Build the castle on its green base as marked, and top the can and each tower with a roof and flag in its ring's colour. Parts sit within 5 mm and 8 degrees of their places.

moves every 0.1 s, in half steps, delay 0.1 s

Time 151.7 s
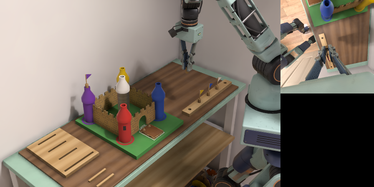C533 R546690599501600501426500567012e557581521

R407474418e506512433
R404472417e505514439
R405472419e503516447
R404472417e502518453
R404478417e497522459
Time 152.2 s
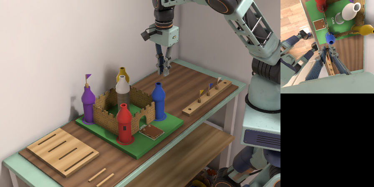C533 R520683576501600501426500567012e559585502

R404484417e490526463
R404490417e485528469
R406498416e481532474
R418518427498498504500e476536478
R436536444e475534483
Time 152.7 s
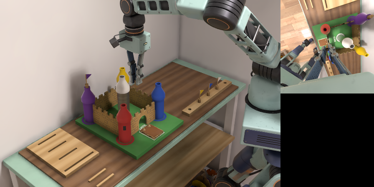C533 R494679553501600501426501567012e555593492

R463544469
R483544489
R497528499
hold
R500500500500500500500
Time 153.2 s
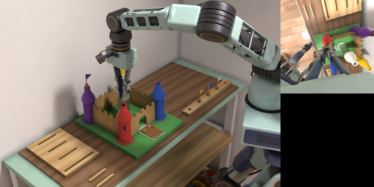C533 R485688545500600500425500566012e550599489

R500500500
hold
R499506498498504497500
R496514498497506495500
R496518498
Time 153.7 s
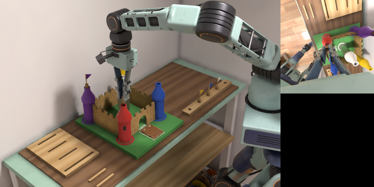C533 R485689545501600499426501567012e550600489

R500518500499500498500
R500520500
R500520500
R500514500
hold
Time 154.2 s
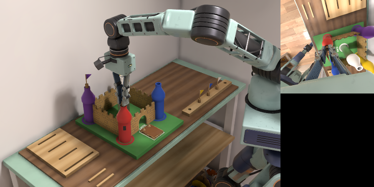C533 R484694544503600498427503568012e547602490

R500502500
hold
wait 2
R500500500500500500511
hold
hold
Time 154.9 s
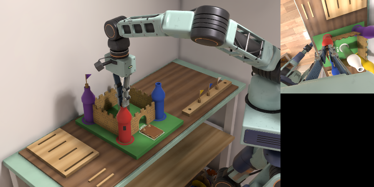C533 R484695544503600498427503568012e547602490

hold
R500488500500500500509
R500466500
R500442500
R501422502e519476504
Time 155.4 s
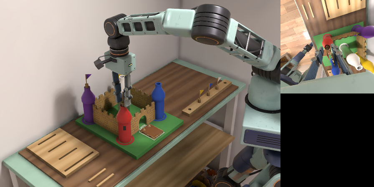C533 R484692544503600498427503568032e548601490

R515424512e522474507
R536444529e524470511
R559470552500500500500e526466514
R580494569e524466518
R591512579e522468522
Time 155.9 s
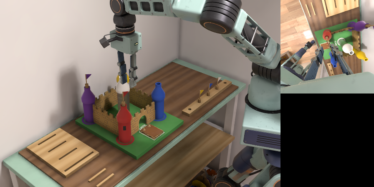C533 R492676551502600499427503568032e554593493

R596520583e518472527
R595524581502500499500e513476530
R595526581e506480534
R592528581e500482540
R591532579502500499500e498484547
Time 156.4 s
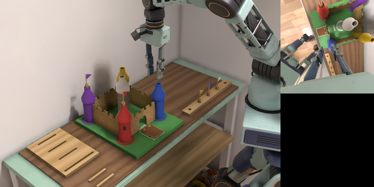C533 R517681573501600498427502568032e559585501

R594534579e495486554
R594534579e492488560
R594532579503500501500e491492566
R591530579
R590530577
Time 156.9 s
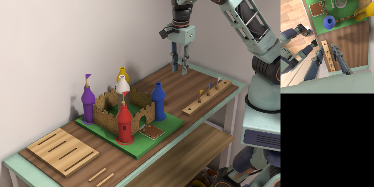C533 R542690594501600499427502568032e557581518

R592528581
R594528579
R593530578
R591536579e495522597
R591540579e497530600
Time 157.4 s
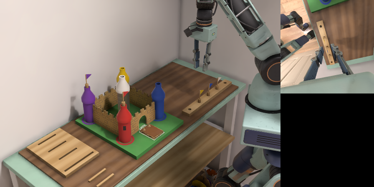C533 R567698616500600499427501568032e556582543

R584550572e504532600
R574562561503500501500e507538597
R554564546
R526554521
R507536507
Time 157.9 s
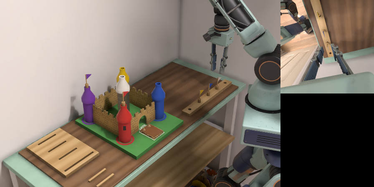C533 R588713634500600499426501568032e557592570

R500516500
hold
hold
hold
R498508497
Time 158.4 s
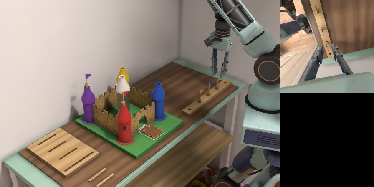C533 R589718634500600500426500568032e557594573

R498520494500498500500
R499538496
R501552497
R500554500
R500550500
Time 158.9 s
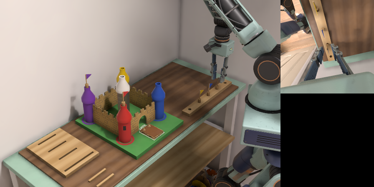C533 R588725634500600500426500567032e556597576

R500536500
R502524499500500500477
R500510500
hold
R500500500
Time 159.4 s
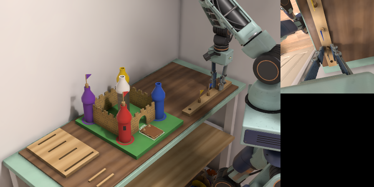C533 R589734634500600500426500567023e556602581

hold
hold
R500498500
R500486500
R500468500
R494444499e497474466
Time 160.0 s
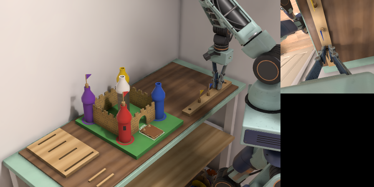C533 R589733634500600500426500567012e556601580

R487426494e495464448
R465410483e493454428
R445402472e493450411
R424410462e491454403
R411422456e492464405
